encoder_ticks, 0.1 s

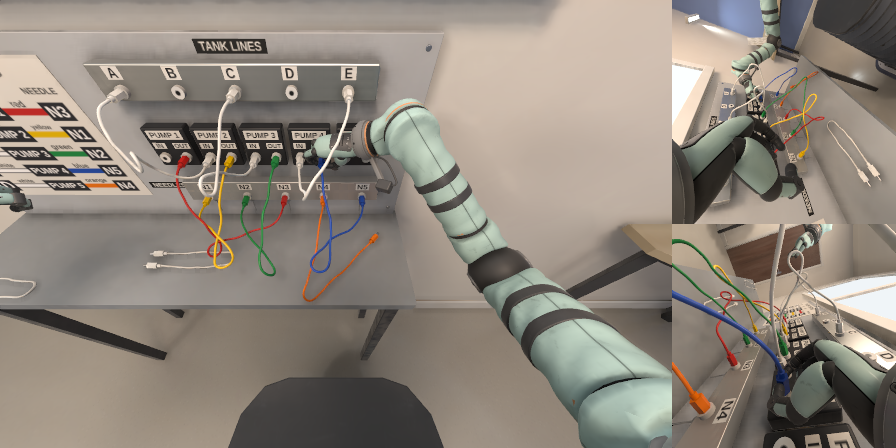R joints 60 21 -21 99 84 -81 -16, 548 36 1079, 50 30 -81, -1 94 35, 4, tips 15 27 90, 15 49 92, 6 38 52. L joints 0 74 53 113 151 -118 -21, 346 443 1147, 46 12 -88, -26 97 0, 12, tips 15 -22 91, 15 -57 92, 5 -36 62. Torso joints 246. Base. Head 0 43. Camera 138 2 1368, 64 0 -77, 0 -100 0
2731,2282,1806,3176,2999,1123,1870,4,15,27,90,15,49,92,6,38,52,2045,2890,2650,3329,3762,710,1805,12,15,-22,91,15,-57,92,5,-36,62,246,0,0,2048,2048,2537

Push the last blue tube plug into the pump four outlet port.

2730,2279,1805,3168,2995,1128,1861,0,16,40,84,18,36,85,6,37,53,2046,2891,2647,3328,3761,711,1803,13,15,-22,91,14,-58,92,5,-37,61,246,0,0,2048,2048,2536
